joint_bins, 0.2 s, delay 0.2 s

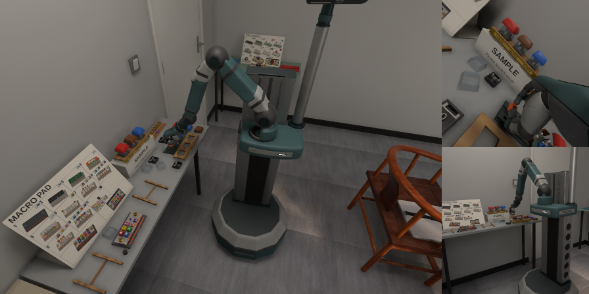R joints 92 37 124 -21 -1, 53 -507 824, -2 -5 -100, -2 -100 5, 5, tips 18 33 107, 18 60 108, 7 45 62. Torso joints 617. Base. Camera 995 -32 1691, -74 -14 -65, -19 98 1

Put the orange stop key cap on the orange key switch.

128 128 128 128 128 0 128 128 128 128 128 128 128 128 128 128 175 128 128
